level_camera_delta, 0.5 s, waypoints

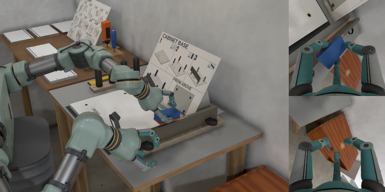R -3 652 886, 61 64 46, 78 -38 -50, 46, tips 0 -31 147, 26 16 146, -26 15 146. L 68 719 1235, 58 73 36, 62 -68 38, 50, tips 0 32 147, 29 -16 147, -29 -16 147. Base. Camera 858, -1 47 88, 100 3 0

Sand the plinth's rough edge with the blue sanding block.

R500500500500500500501t500500500i500500500m500500500 L502504498500500500485t500500500i478503493m521503494 B500500500
